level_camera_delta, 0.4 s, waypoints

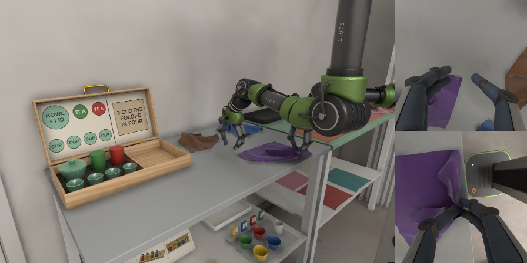R 392 389 907, 0 100 0, 59 0 -81, 0, tips 0 -8 146, 12 4 148, -12 4 147. L 131 372 938, 0 100 0, -72 0 70, 37, tips 0 28 146, 12 -26 147, -12 -26 147. Base. Camera 1290, 0 32 95, 100 1 0

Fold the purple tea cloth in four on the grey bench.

R503507497499501500501t500525486i500480490m500481490 L500500500500500500501t500500500i500500500m500500500 B500500500
